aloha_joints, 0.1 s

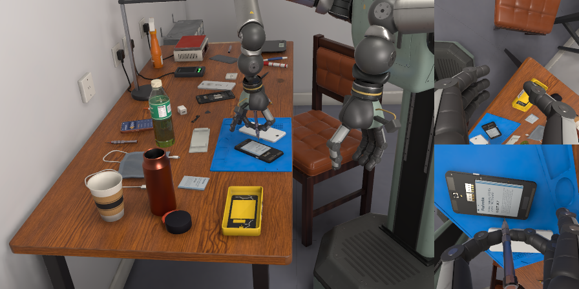R joints 113 37 -125 119 -67 10 -134, 434 -205 59, -8 -5 -100, 53 -85 0, 5, tips 0 -13 129, 23 81 144, 0 10 131, -23 81 144. L joints 139 55 -126 125 -76 15 -26, 472 292 216, 18 0 -98, 98 -1 18, 52, tips 0 36 145, 23 -34 146, 0 -34 146, -23 -34 146. Torso joints 629. Base. Camera 1056 971 770, -33 -80 -49, -90 42 -8
[2.428, 0.964, -2.202, 2.186, -1.319, 0.262, -0.450, 0.42, 0.000, 0.036, 0.145, 0.023, -0.034, 0.146, 0.000, -0.034, 0.146, -0.023, -0.034, 0.146, 1.975, 0.641, -2.188, 2.082, -1.163, 0.173, -2.341, 0.04, 0.000, -0.013, 0.129, 0.023, 0.081, 0.144, 0.000, 0.010, 0.131, -0.023, 0.081, 0.144, 0.629, 0.000, 0.000, 0.000]

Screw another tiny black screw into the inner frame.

[2.429, 0.963, -2.201, 2.185, -1.319, 0.263, -0.449, 0.41, 0.000, 0.036, 0.145, 0.023, -0.034, 0.146, 0.000, -0.034, 0.147, -0.023, -0.034, 0.147, 1.942, 0.699, -2.150, 2.078, -1.173, 0.178, -1.862, 0.00, 0.000, 0.009, 0.112, 0.023, 0.082, 0.144, 0.000, -0.024, 0.098, -0.023, 0.082, 0.144, 0.629, 0.000, 0.000, 0.000]
